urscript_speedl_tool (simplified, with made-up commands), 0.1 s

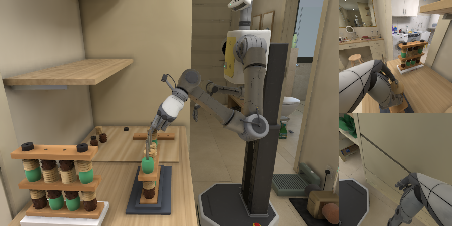R 249 558 1602, 38 93 0, -93 38 0, 104, tips 9 -10 133, 25 112 135, 7 113 135, -11 113 131. L -66 321 787, -53 84 12, 17 -3 99, 20, tips 15 -26 134, 17 -76 136, 7 -48 68, -11 -46 60. Base. Camera 1400, 0 31 95, 100 1 0

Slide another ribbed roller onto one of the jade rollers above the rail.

right: speedl(in_tool([0.000, 0.000, 0.000, 0.00, 0.00, 0.00]), a=5)
right: rq_move(0)
right: set_thumb([0.000, 0.000, 0.000])
right: set_index([0.000, 0.000, 0.000])
right: set_middle([0.000, 0.000, 0.000])
right: set_ring([0.000, 0.000, 0.000])
left: speedl(in_tool([0.000, 0.000, 0.000, 0.00, 0.00, 0.00]), a=5)
left: rq_move(205)
left: set_thumb([0.000, 0.000, 0.000])
left: set_index([0.000, 0.000, 0.000])
left: set_middle([0.000, 0.000, 0.000])
left: set_ring([0.000, 0.000, 0.000])
set_base([0.000, 0.000, 0.00])
